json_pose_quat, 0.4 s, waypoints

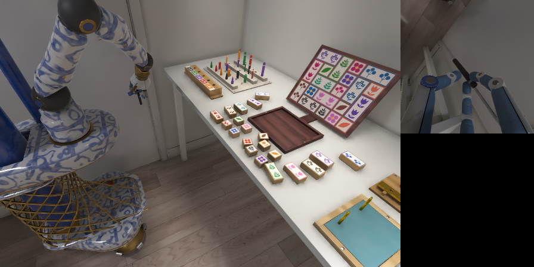R 371 197 784, -14 56 -81, -23 78 58, 16, tips 0 -22 147, 12 6 149, -12 6 149. Base. Camera 273 -794 1312, 31 69 -65, 91 -42 -2
{"arm": {"position": [0.371, 0.197, 0.784], "rotation": [0.032, 0.130, -0.944, -0.303], "gripper": 0.016, "thumb": [0.000, -0.022, 0.147], "index": [0.012, 0.006, 0.149], "middle": [-0.012, 0.006, 0.149]}, "base": [0.000, 0.000, 0.000]}

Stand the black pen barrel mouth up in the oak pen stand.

{"arm": {"position": [0.371, 0.197, 0.880], "gripper": 0.001, "index": [0.007, 0.005, 0.147], "middle": [-0.007, 0.005, 0.147]}}
